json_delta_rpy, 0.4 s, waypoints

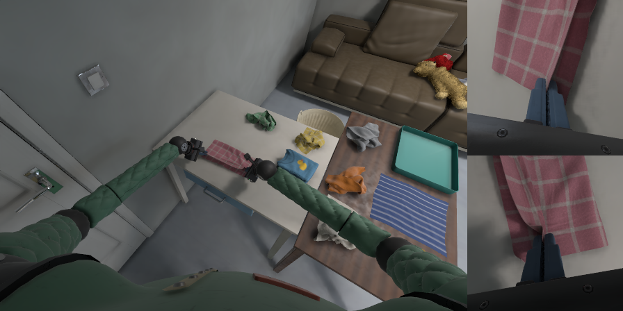R 713 -9 782, 48 36 -80, 84 -46 30, 2. L 804 236 780, 43 -44 -79, -77 27 -57, 2. Base. Head 6 53. Camera 136 9 1688, 59 6 -81, 10 -100 0

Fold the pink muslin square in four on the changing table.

{"right": {"position": {"x": 7.3, "y": -3.6, "z": 13.6}, "grip": 0.05}, "left": {"position": {"x": 8.9, "y": -3.9, "z": 16.3}, "rotation": {"roll": 0.0, "pitch": 0.3, "yaw": 0.0}, "grip": 0.00}, "base": {"forward": 0.5, "left": 0.4, "turn_left": 0.0}}
